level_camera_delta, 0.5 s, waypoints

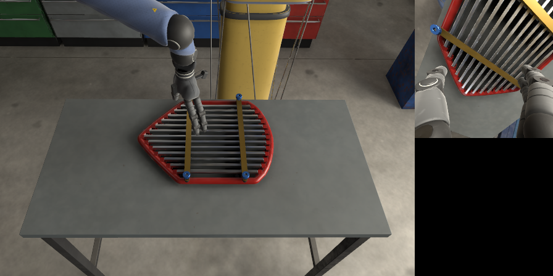R -63 877 752, 0 100 0, 53 0 -85, 152, tips 0 -92 177, 15 91 178, -15 90 178. Base. Camera 1881, 1 81 59, 100 -1 0

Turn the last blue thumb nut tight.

done
